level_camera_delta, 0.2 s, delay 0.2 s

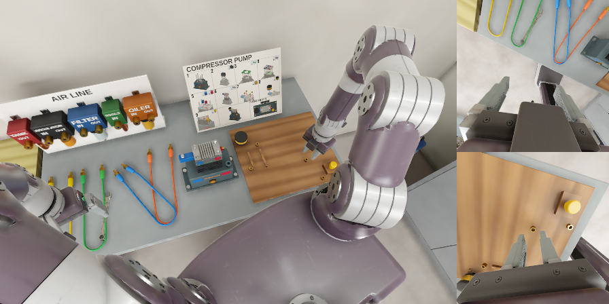R 317 830 453, 0 100 -1, 66 -1 -76, 30. L -337 584 133, 0 100 0, 85 0 52, 94. Base. Camera 906, 0 88 48, 100 0 0

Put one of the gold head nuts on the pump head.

R500537499500499500500 L500500500500500500500 B500500500
